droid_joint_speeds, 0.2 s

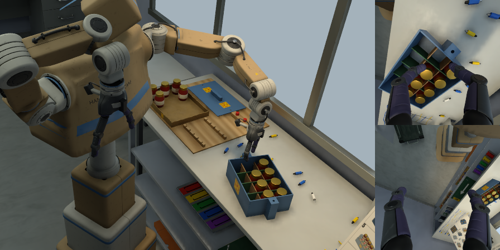R joints 153 31 -103 118 -84 56 84, 266 -222 510, 0 0 -100, 0 100 0, 126, tips 0 -74 146, 0 74 147. L joints 84 40 -108 69 -68 3 33, 440 388 129, 0 0 -100, -5 100 0, 48, tips 0 32 146, 0 -32 146. Torso joints 651. Base. Camera 868 -888 1222, -40 70 -59, 84 54 7

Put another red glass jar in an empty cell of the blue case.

[-0.01, -0.01, -0.01, -0.01, 0.00, -0.01, -0.01, 0.00, 0.000, 0.000, 0.000, 0.000, 0.000, 0.000, 0.05, 0.84, -0.10, 1.09, 0.11, -0.30, 0.19, 0.62, 0.000, 0.000, 0.000, 0.000, 0.000, 0.000, 0.001, 0.000, 0.000, 0.00]
